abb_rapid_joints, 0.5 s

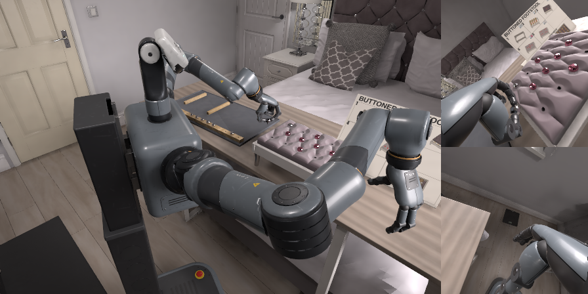R joints 102 100 -90 111 101 -96 120, 514 -393 243, 2 45 -89, 0 -89 -45, 96, tips 17 -13 122, 29 102 125, 6 107 124, -18 107 121. L joints 91 90 -86 141 62 -69 85, 511 177 187, 0 0 -100, -100 -9 0, 7, tips 17 -30 107, 25 -61 109, 6 -45 63, -14 -43 56. Torso joints 622. Base. Camera -55 -713 767, 31 77 -56, 92 -38 -2
T_ROB_R: MoveAbsJ [101.7,99.6,-90.4,110.9,101.1,-96.1,120.5], vmax, fine, tool0;
T_ROB_R: g_MoveTo 96.0;
T_ROB_R: Set_thumb [17.3,-13.1,121.8];
T_ROB_R: Set_index [28.6,101.9,124.8];
T_ROB_R: Set_middle [5.6,106.8,124.4];
T_ROB_R: Set_ring [-18.0,106.9,120.7];
T_ROB_L: MoveAbsJ [90.6,90.0,-86.2,141.3,61.6,-69.4,84.7], vmax, fine, tool0;
T_ROB_L: g_MoveTo 6.6;
T_ROB_L: Set_thumb [17.2,-29.8,107.4];
T_ROB_L: Set_index [25.2,-61.1,109.0];
T_ROB_L: Set_middle [5.6,-44.8,63.4];
T_ROB_L: Set_ring [-13.6,-43.1,56.3];
Set_torso [622.1];
Set_base [0.0,0.0,0.0];

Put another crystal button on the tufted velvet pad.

T_ROB_R: MoveAbsJ [101.7,99.6,-90.4,110.8,101.2,-96.0,120.4], vmax, fine, tool0;
T_ROB_R: Set_thumb [17.0,-12.6,121.7];
T_ROB_R: Set_index [29.2,105.1,122.9];
T_ROB_R: Set_ring [-17.5,106.9,120.7];
T_ROB_L: MoveAbsJ [90.8,81.9,-89.1,140.6,56.8,-71.2,92.2], vmax, fine, tool0;
T_ROB_L: g_MoveTo 0.0;
T_ROB_L: Set_thumb [19.2,-37.1,105.2];
T_ROB_L: Set_index [25.2,-53.2,105.1];
T_ROB_L: Set_middle [5.6,-44.8,63.3];
T_ROB_L: Set_ring [-13.5,-43.1,56.3];
